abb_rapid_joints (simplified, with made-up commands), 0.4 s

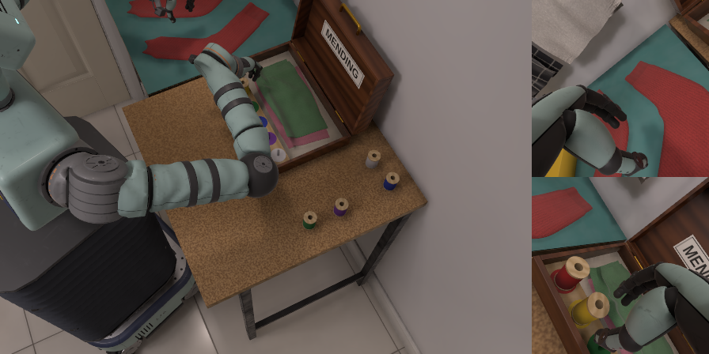R joints 64 44 -59 105 65 -97 100, 544 -105 89, 0 0 -100, 100 1 0, 42, tips 13 12 104, 18 67 105, 3 67 105. L joints 62 50 -50 104 69 -95 89, 570 165 122, 1 0 -100, -100 0 -1, 44, tips 13 -11 104, 17 -68 105, 3 -68 105. Torso joints 236. Base. Camera 8 -716 1189, 31 31 -90, 70 -71 0
T_ROB_R: MoveAbsJ [64.5,44.0,-58.7,105.2,65.4,-96.9,99.8], v10, fine, tool0;
T_ROB_R: g_MoveTo 42.3;
T_ROB_R: Set_thumb [12.8,12.1,104.2];
T_ROB_R: Set_index [18.0,67.1,105.2];
T_ROB_R: Set_middle [3.3,66.8,104.8];
T_ROB_L: MoveAbsJ [61.8,50.2,-49.7,103.9,69.4,-94.9,89.0], v10, fine, tool0;
T_ROB_L: g_MoveTo 44.4;
T_ROB_L: Set_thumb [13.0,-10.7,104.5];
T_ROB_L: Set_index [17.5,-67.6,105.2];
T_ROB_L: Set_middle [3.3,-67.8,105.4];
Set_torso [235.7];
Set_base [0.0,0.0,0.0];

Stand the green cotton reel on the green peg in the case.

T_ROB_R: MoveAbsJ [58.4,58.9,-55.8,117.4,67.7,-96.7,103.6], v300, fine, tool0;
T_ROB_R: g_MoveTo 43.5;
T_ROB_R: Set_thumb [12.6,11.1,104.3];
T_ROB_R: Set_index [18.0,67.5,105.2];
T_ROB_R: Set_middle [3.3,67.8,104.7];
T_ROB_L: MoveAbsJ [61.9,50.2,-49.7,103.9,69.5,-95.0,89.0], v10, fine, tool0;
T_ROB_L: Set_thumb [13.1,-10.5,104.5];
T_ROB_L: Set_index [17.4,-67.8,105.2];
T_ROB_L: Set_middle [3.4,-67.9,105.3];
Set_base [0.0,0.1,0.0];
